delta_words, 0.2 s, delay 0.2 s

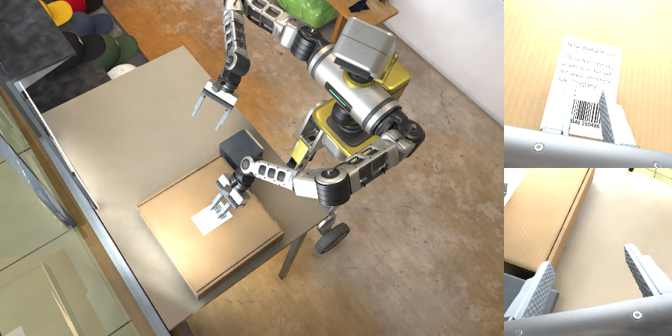R -89 1186 817, -48 71 -52, -87 -30 39, 78. L -49 1312 545, -54 73 -42, -61 0 79, 27. Base. Camera 1403, 5 88 47, 100 -5 0

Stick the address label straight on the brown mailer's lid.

R right 0 L down 4 B500500500
